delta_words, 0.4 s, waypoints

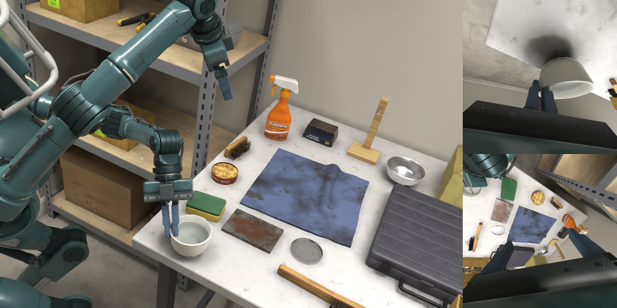R 39 456 931, 33 89 31, -29 -22 93, 110. L -36 770 737, 17 78 -60, 98 -19 4, 7. Camera 1633, 8 58 81, 99 -14 0

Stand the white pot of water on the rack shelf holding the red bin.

R right 0 L up 14 tipaway 0 close 7
